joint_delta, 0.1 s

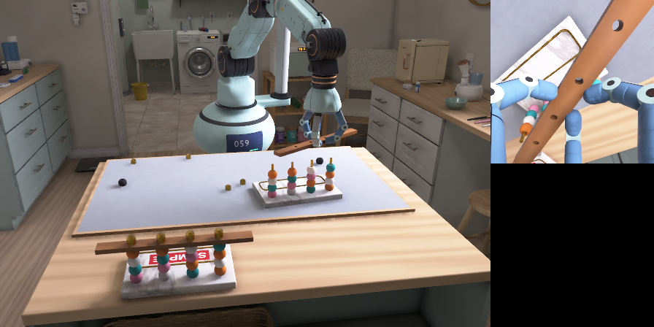R joints -4 44 63 0 68 -16, 631 40 142, 0 0 -100, 95 33 0, 28, tips 0 -25 133, 17 11 132, -17 11 132. Torso joints 317. Base. Camera 1562 -448 516, -88 27 -38, 30 95 -1

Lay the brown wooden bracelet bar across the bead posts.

R525542421504535560485t500503498i499497498m502497499 B500500500
